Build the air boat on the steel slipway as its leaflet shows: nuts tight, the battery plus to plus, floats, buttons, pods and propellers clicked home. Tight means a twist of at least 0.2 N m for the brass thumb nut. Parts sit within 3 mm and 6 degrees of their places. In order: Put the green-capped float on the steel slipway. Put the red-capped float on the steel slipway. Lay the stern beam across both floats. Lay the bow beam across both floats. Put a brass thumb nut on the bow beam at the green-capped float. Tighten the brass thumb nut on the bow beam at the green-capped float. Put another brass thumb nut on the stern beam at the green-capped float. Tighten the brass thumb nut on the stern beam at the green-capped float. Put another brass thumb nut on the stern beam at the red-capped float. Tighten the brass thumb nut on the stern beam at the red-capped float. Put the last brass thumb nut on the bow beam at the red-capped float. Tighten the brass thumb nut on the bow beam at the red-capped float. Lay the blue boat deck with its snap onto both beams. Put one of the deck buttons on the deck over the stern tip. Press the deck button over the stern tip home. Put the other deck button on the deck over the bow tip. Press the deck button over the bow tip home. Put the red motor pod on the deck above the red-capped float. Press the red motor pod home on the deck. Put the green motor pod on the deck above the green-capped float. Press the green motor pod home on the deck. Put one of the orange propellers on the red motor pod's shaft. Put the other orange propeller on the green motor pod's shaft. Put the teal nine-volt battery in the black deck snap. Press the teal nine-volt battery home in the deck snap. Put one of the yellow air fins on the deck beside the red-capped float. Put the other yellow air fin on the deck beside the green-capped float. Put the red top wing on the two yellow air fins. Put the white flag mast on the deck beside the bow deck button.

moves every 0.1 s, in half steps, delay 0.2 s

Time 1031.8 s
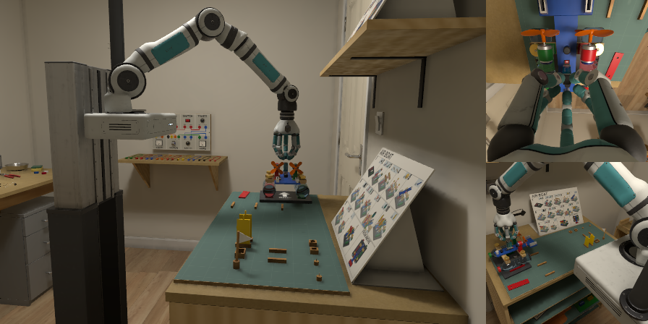C509 R545547609500600499448501586022t500481647i518494647m511515647r489515647l481494647e467425579

R496472498
hold
hold
hold
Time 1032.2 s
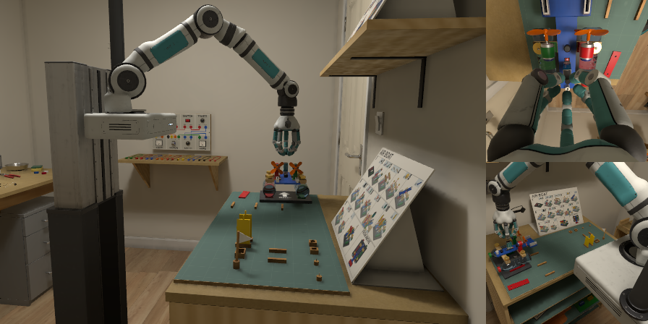C509 R545543609500600499448501586022t500481647i519494647m511515647r489515647l481494647e466423578

Rt500496501i505498502m502503501r498503501l495499502
Rt500480506i524492507m512517506r488517506l474492507
Rt500455506i559481503m527537506r473537506l439480502
Rt500440500i574476490m534547501r466547501l423475488
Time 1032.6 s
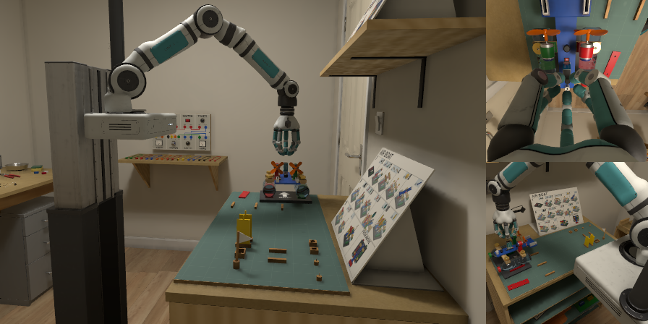C509 R545543609500600499448501586024t500480647i519494647m512516647r488516647l480494647e466423579

Rt500452494i562480482m530542494r470542494l433478477
Rt500471493i542486478
Rm509512495r491512495
Ri512496490l492497493
